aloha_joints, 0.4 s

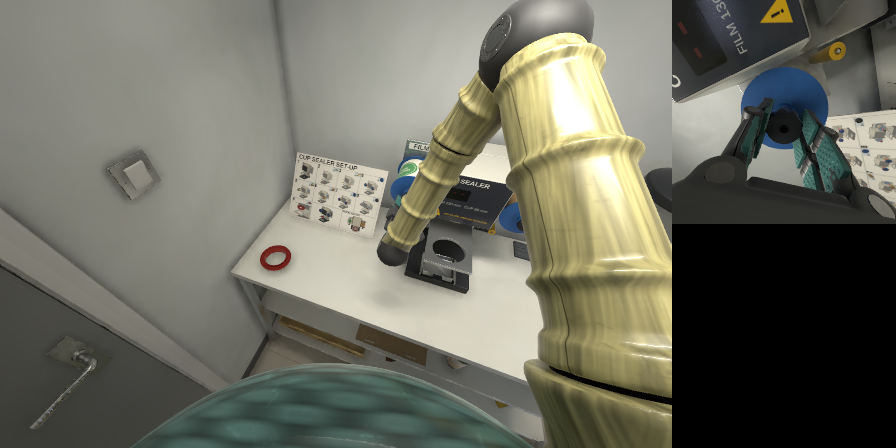R joints 120 1 13 121 22 94 -60, 787 -186 300, 96 -29 1, 19 62 -76, 37. Torso joints 771. Base. Camera 131 6 841, 70 5 -72, 7 -100 0
[2.099, 0.010, 0.226, 2.104, 0.390, 1.648, -1.056, 0.33, 0.771, 0.000, 0.000, 0.000]

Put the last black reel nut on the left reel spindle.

[2.008, 0.281, 0.435, 2.105, 0.209, 1.735, -0.507, 0.31, 0.771, 0.000, 0.000, 0.000]
